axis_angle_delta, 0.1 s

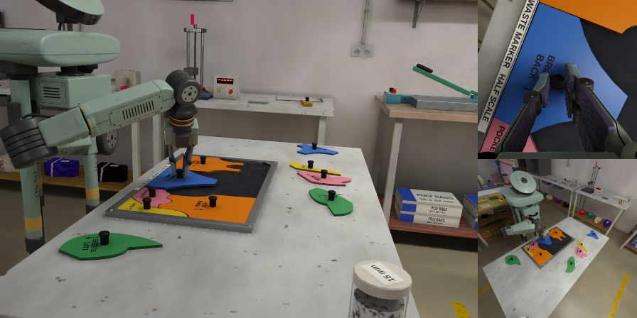R 521 -37 46, -18 31 -94, 87 49 0, 18. Base. Camera 999 -1068 387, -28 92 -26, 95 30 4

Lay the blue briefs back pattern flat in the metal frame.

position: -0.2 0.0 -0.3; gripper: 1.5
base: 0.0 0.0 0.0
